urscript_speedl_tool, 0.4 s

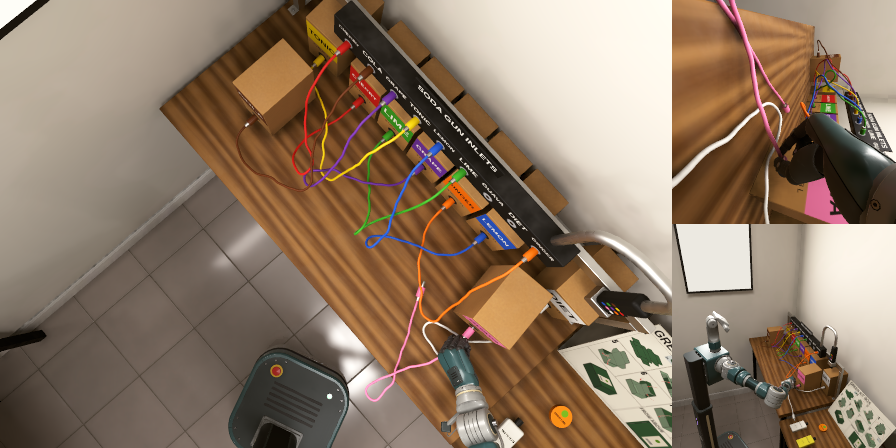R 326 1286 -187, 47 71 53, -74 0 67, 0, tips 15 38 123, 16 57 125, 7 44 71, -10 40 63, -22 39 58. Base. Camera 1338, 1 100 9, 100 -1 0

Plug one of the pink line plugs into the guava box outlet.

speedl(in_tool([-0.018, 0.000, 0.014, 0.00, 0.00, 0.00]), a=5)
rq_move(255)
set_thumb([-0.002, -0.020, 0.012])
set_index([-0.005, 0.020, 0.013])
set_middle([0.000, 0.000, -0.011])
set_ring([0.000, 0.000, -0.011])
set_little([0.003, 0.003, -0.007])
set_base([0.000, 0.000, 0.000])
